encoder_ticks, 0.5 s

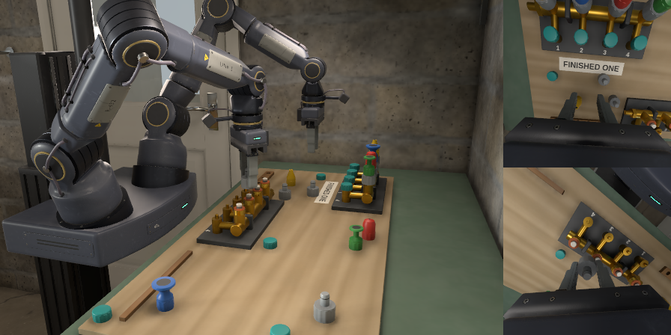R joints 1 45 51 105 -51 71 -147, 384 -2 143, 1 0 -100, -65 76 -1, 33. L joints 4 23 -11 95 -18 59 -5, 461 343 145, 0 0 -100, 1 -100 0, 37. Torso joints 511. Base. Camera 715 -909 447, -32 91 -27, 94 33 -3
2055,2557,2624,3239,1469,2861,378,33,2093,2312,1919,3124,1847,2714,1992,37,511,0,0,2048

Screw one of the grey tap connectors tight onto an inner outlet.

2034,2608,2643,3238,1433,2865,236,23,2094,2312,1919,3124,1847,2714,1991,37,511,0,0,2048
